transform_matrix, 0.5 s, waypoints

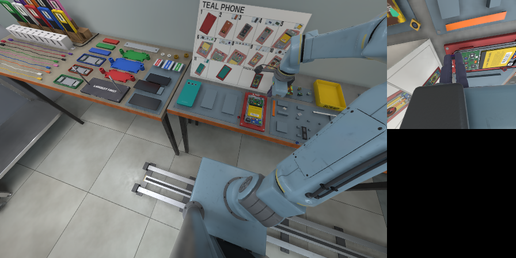R 499 3 870, 0 0 -100, -100 -3 0, 7. Base. Camera 0 205 1309, 44 14 -89, 31 -95 0
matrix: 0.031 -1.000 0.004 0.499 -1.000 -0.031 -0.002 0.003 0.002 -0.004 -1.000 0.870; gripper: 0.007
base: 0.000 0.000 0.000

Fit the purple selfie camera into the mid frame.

matrix: 0.004 -1.000 0.002 0.491 -1.000 -0.004 0.006 0.027 -0.006 -0.002 -1.000 0.863; gripper: 0.000
